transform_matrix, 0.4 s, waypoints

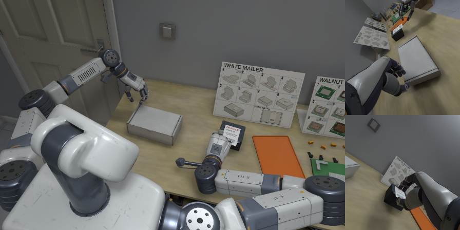R 492 -245 105, 67 -10 -73, 73 -10 68, 23, tips 15 28 124, 24 66 126, 6 66 125, -10 40 66, -22 39 60. L 635 132 111, -1 0 -100, -4 100 0, 28, tips 15 -25 124, 21 -68 125, 4 -68 126, -13 -69 122, -27 -71 109. Base. Camera -140 -211 894, 67 15 -72, 24 -97 2
right matrix: 0.140 0.727 0.672 0.492 0.990 -0.100 -0.098 -0.245 -0.004 0.680 -0.734 0.105; gripper: 0.023; thumb: 0.015 0.028 0.124; index: 0.024 0.066 0.126; middle: 0.006 0.066 0.125; ring: -0.010 0.040 0.066; little: -0.022 0.039 0.060
left matrix: -0.999 -0.040 -0.010 0.635 -0.040 0.999 -0.001 0.132 0.010 -0.001 -1.000 0.111; gripper: 0.028; thumb: 0.015 -0.025 0.124; index: 0.021 -0.068 0.125; middle: 0.004 -0.068 0.126; ring: -0.013 -0.069 0.122; little: -0.027 -0.071 0.109
base: 0.000 0.000 0.000

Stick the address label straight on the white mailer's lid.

right matrix: 0.144 0.546 0.825 0.499 0.990 -0.075 -0.123 -0.286 -0.005 0.834 -0.551 0.073; gripper: 0.024; index: 0.023 0.066 0.126; middle: 0.006 0.066 0.126; little: -0.021 0.039 0.060
left matrix: -0.999 -0.034 -0.003 0.635 -0.034 0.999 0.000 0.133 0.003 0.000 -1.000 0.111; middle: 0.004 -0.068 0.125
